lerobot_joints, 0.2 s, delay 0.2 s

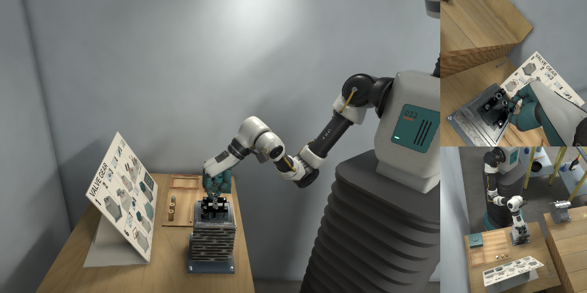R joints 11 16 122 2 -96 20, 452 -323 214, 2 -3 -100, 95 -30 3, 0, tips 11 36 124, 21 57 126, 7 45 69, -10 42 62, -22 41 56. Torso joints 401. Base. Camera 871 209 698, -56 -71 -43, -80 59 8
{"j1.pos": 10.9, "j2.pos": 16.1, "j3.pos": 121.7, "j4.pos": 2.3, "j5.pos": -95.7, "j6.pos": 20.4, "grip.pos": 0, "thumb_x.pos": 11.4, "thumb_y.pos": 35.9, "thumb_z.pos": 123.9, "index_x.pos": 21.4, "index_y.pos": 57.3, "index_z.pos": 125.6, "middle_x.pos": 6.5, "middle_y.pos": 44.6, "middle_z.pos": 69.5, "ring_x.pos": -10.2, "ring_y.pos": 42.0, "ring_z.pos": 61.5, "little_x.pos": -21.5, "little_y.pos": 40.6, "little_z.pos": 56.2, "t1.pos": 400.9, "forward.pos": 0.0, "left.pos": 0.0, "turn_left.pos": 0.0}

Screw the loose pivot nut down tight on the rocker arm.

{"j1.pos": 10.9, "j2.pos": 16.0, "j3.pos": 121.7, "j4.pos": 2.2, "j5.pos": -95.8, "j6.pos": 20.3, "grip.pos": 6, "thumb_x.pos": 12.5, "thumb_y.pos": 30.5, "thumb_z.pos": 123.9, "index_x.pos": 21.3, "index_y.pos": 61.8, "index_z.pos": 125.4, "middle_x.pos": 6.6, "middle_y.pos": 44.5, "middle_z.pos": 68.6, "ring_x.pos": -10.3, "ring_y.pos": 41.9, "ring_z.pos": 61.5, "little_x.pos": -21.8, "little_y.pos": 40.7, "little_z.pos": 55.4, "t1.pos": 400.9, "forward.pos": 0.0, "left.pos": 0.1, "turn_left.pos": 0.0}
